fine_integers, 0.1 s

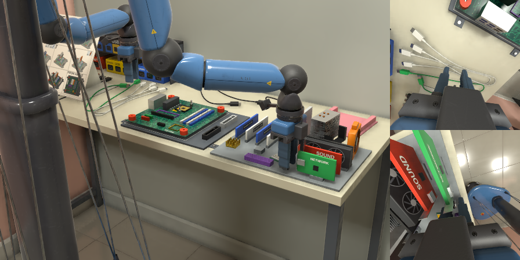R 288 -510 859, 0 0 -100, -99 13 0, 18. L 482 200 909, 0 0 -100, -97 -24 0, 29. Base. Camera -798 -1001 1489, 74 53 -42, 58 -82 -3
28836,-51039,85922,20771,-23565,-5,1832,48177,19991,90925,24753,-19322,73,2941,0,0,0

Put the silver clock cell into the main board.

28758,-51001,85093,20553,-23752,24,1832,48172,19987,90922,24753,-19321,72,2941,1,-13,-1
